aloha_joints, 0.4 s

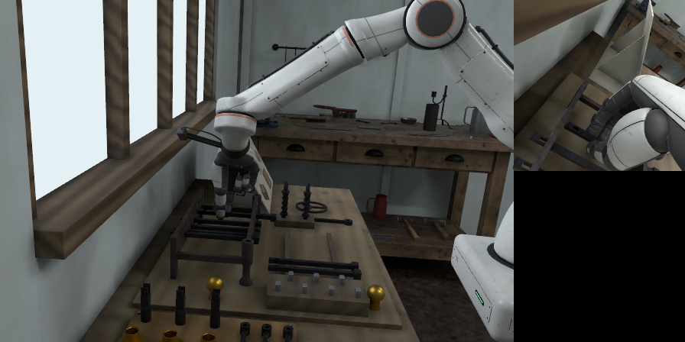R joints 4 39 87 -63 63 93, 723 -173 86, 8 1 -100, 9 -100 -1, 5, tips 21 53 177, 34 79 178, 8 79 178, -14 60 80, -31 59 72. Torso joints 511. Base. Camera 476 891 481, 15 -96 -26, -98 -16 5
[0.075, 0.677, 1.512, -1.099, 1.093, 1.626, 0.03, 0.021, 0.053, 0.177, 0.034, 0.079, 0.178, 0.008, 0.079, 0.178, -0.014, 0.060, 0.080, -0.031, 0.059, 0.072, 0.511, 0.000, 0.000, 0.000]

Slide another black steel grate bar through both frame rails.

[0.073, 0.691, 1.488, -1.096, 1.102, 1.616, 0.00, 0.023, 0.074, 0.169, 0.032, 0.069, 0.174, 0.009, 0.071, 0.173, -0.015, 0.062, 0.079, -0.031, 0.059, 0.072, 0.511, 0.000, 0.000, 0.000]
